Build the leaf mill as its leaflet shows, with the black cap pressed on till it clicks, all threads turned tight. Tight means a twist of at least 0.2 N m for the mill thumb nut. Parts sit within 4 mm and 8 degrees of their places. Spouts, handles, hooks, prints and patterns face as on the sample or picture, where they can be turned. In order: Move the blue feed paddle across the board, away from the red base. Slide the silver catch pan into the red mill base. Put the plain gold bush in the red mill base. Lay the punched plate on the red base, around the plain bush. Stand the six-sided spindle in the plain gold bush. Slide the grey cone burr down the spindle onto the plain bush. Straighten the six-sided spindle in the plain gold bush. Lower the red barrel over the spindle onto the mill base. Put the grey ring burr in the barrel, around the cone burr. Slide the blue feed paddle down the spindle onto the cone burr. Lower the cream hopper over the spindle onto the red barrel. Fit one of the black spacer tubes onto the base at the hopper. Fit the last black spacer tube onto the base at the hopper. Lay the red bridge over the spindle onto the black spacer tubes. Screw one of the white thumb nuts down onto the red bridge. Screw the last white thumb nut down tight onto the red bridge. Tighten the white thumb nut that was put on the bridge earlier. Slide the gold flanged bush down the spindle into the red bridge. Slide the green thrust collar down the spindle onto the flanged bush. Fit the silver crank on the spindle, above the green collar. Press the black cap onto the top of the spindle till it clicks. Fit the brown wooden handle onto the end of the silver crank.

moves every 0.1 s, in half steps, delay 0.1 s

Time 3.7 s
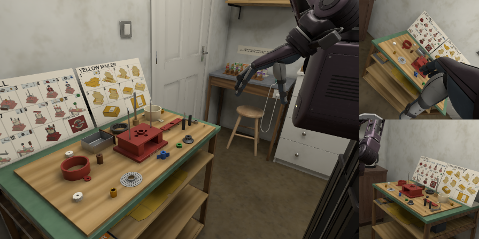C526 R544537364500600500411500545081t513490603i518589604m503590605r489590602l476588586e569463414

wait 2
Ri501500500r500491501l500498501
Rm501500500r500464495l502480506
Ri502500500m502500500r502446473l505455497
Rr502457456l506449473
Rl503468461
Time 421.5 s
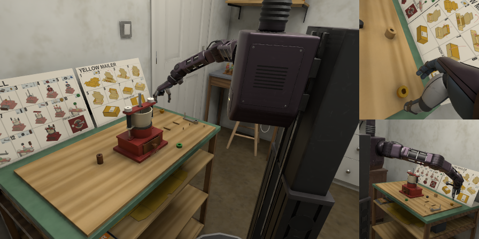C526 R478609536500600500401500489056t512505605i520574605m506574605r492534555l482533550e547532506

R495552496t500505500i500495500m500495500e482546487
R498546496t500504500i500495500m500495500e488546487
R503536497t500504500i500495500m500495500e491538489
R501518498t500504500i500495500m500495500
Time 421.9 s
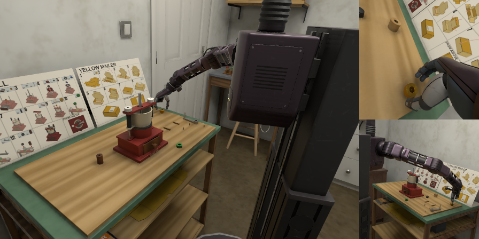C526 R477619536500600500401500489043t513511605i520567605m506567605r492534555l482533550e543540504

R500506497t500504500i500495500m500495500
Rt500504500i500495500m500495500
Rt500504500i500495500m500495500
Rt500504500i500495500m500495500
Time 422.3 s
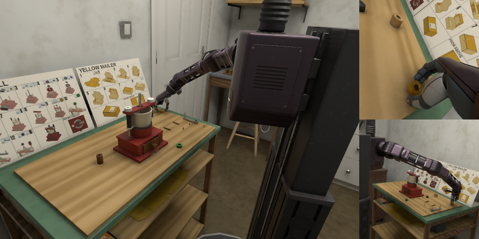C526 R477622536500600500401500489033t513516605i520561605m506561605r492534555l482533550e542543503

Rt500504500i500495500m500495500
Rt500505500i500495500m500495500
Rt500505500i500495500m500495500
Rt500501500i500499500m500499500
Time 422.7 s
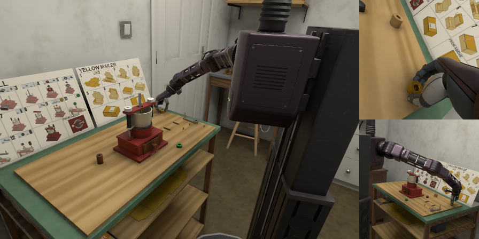C526 R477622536500600500401500489024t513519605i520555606m506555605r492534555l482533550e542543503

Rt500506499i499497499m500498499
Rt501511497i499496498m500496498r500500498l500500498
Rt501514496i499494498m499495497
Rr500500497l501500498
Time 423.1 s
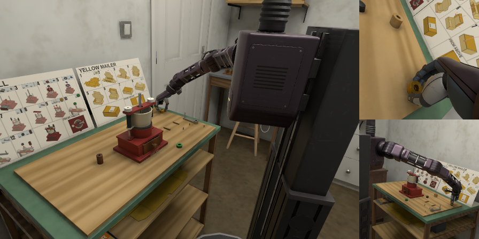C526 R477622536500600500401500489022t513520605i520555605m506554605r492534555l482533549e542543503

Rt501513497i499492498m500493498l501500498
Rr500500498
R501484496r500500498l500500498
R500462494
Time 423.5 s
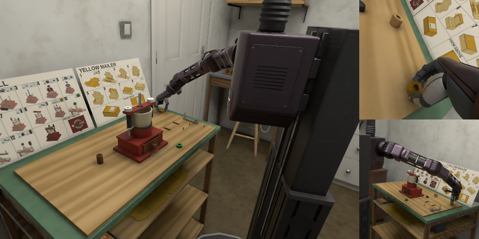C526 R477622536500600500401500489021t513521604i520554605m506554605r492534552l483533547e542543503

R497440476500502500500r500500498l500500498
R492428445500504500500
R487424417500506500500m499495498r500500498l500501498
R484422402
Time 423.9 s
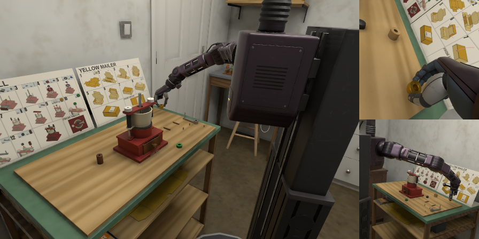C526 R476610529500600500400500491021t513520604i520554605m506553605r492534550l482533545e548535506

R484426399499506502500
R484428399r500501499l500501499
R484430399498506499500
R481430399498506499500
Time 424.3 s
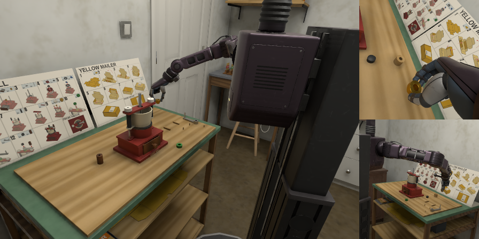C526 R473596510499600500400500494021t512520604i520554605m505553605r492534548l482534543e557527507

R481432399500506500500
R481432399500506500500r499501499
R482432398500506500500
R482434398498506499500
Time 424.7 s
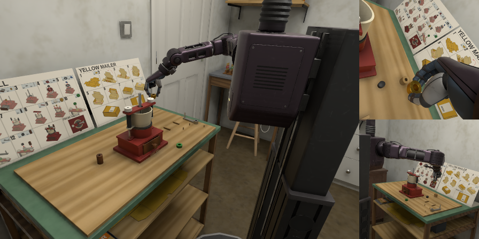C526 R469582490500600501400500498020t512520604i520554605m505553605r492535548l482535543e557525507

R482434398
R482436398497504500500
R481436396499506502500
R481436396500506500500e421474485
